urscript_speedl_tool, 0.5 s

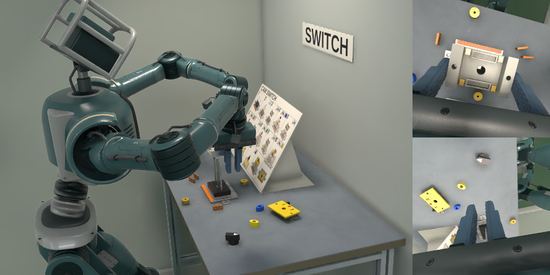R 33 563 1269, -4 98 17, -97 0 -25, 14. L -4 618 1570, -33 94 -9, -26 0 96, 88. Base. Camera 1586, -2 35 94, 100 7 0

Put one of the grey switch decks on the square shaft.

speedl(in_tool([0.000, 0.000, 0.000, 0.00, 0.00, 0.00]), a=5) # right
rq_move(222) # right
speedl(in_tool([-0.001, -0.004, 0.019, -0.01, 0.00, 0.01]), a=5) # left
rq_move(74) # left
set_base([0.000, 0.000, 0.000])
